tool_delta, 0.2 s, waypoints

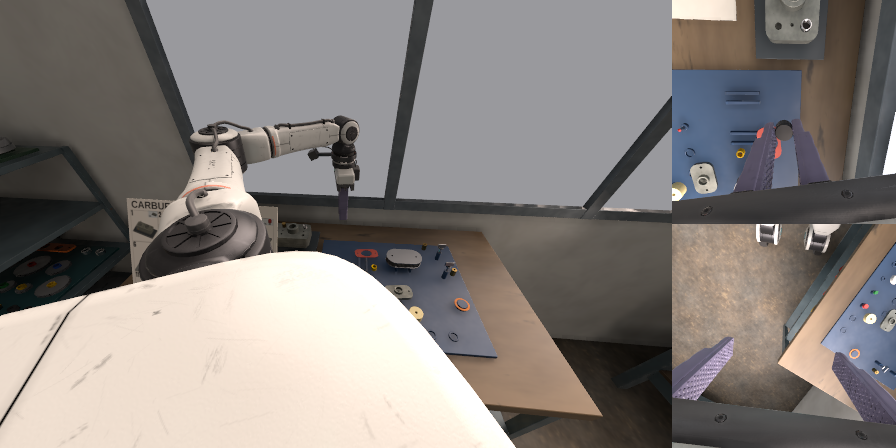R 347 163 45, 0 100 0, -34 0 94, 128. L 22 424 601, 0 100 0, -7 0 100, 22. Base. Head 70 38. Camera 586, 0 61 79, 100 0 0

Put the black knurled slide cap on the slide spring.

R500500500500500500500 L549520502500501482479 B500500500 E500500
